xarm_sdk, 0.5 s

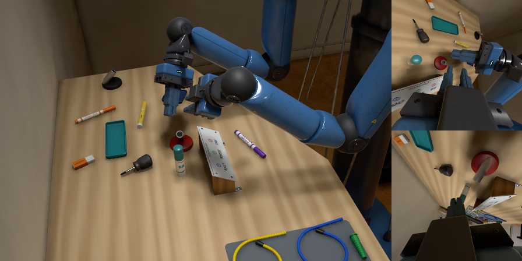R 451 -234 935, 55 45 -71, -83 22 -51, 2. L 429 -162 987, 4 -77 -64, -62 -52 59, 20. Base. Camera 958 630 1681, -43 -64 -63, -79 60 -7
right.set_servo_cartesian([451.4, -234.3, 934.5, -144.2, 29.5, -85.3])
right.set_gripper_position(16)
left.set_servo_cartesian([429.3, -161.8, 987.0, 137.1, -29.8, -25.0])
left.set_gripper_position(182)
base.move(0.0, 0.0, 0.0)

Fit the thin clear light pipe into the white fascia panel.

right.set_servo_cartesian([420.4, -226.0, 940.1, -140.9, 37.8, -88.2])
right.set_gripper_position(0)
left.set_servo_cartesian([429.9, -175.7, 975.0, 137.0, -29.8, -24.9])
base.move(0.1, 0.0, 0.0)
